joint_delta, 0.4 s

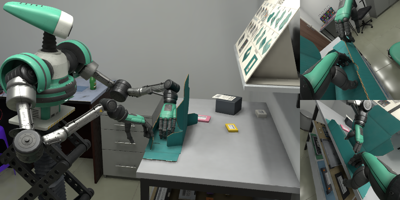R joints 35 43 -41 123 43 -62 11, 463 -62 44, 16 10 -98, 70 69 18, 53, tips 15 13 124, 21 80 126, 4 83 125, -12 82 122, -38 87 108. L joints 52 17 -31 73 68 -89 -57, 545 69 19, -2 -1 -100, -6 100 -1, 62, tips 15 -8 124, 22 -88 125, 5 -83 125, -12 -86 121, -28 -88 109. Torso joints 258. Base. Camera 850 -1334 636, -24 92 -30, 97 25 -1

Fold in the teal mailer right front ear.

R514486487474535491477499t500500500m500497500r499512499l524491500 L505494491479495498495508t500501500i499503500m500481502r500500500l500500500 T499 B500500500
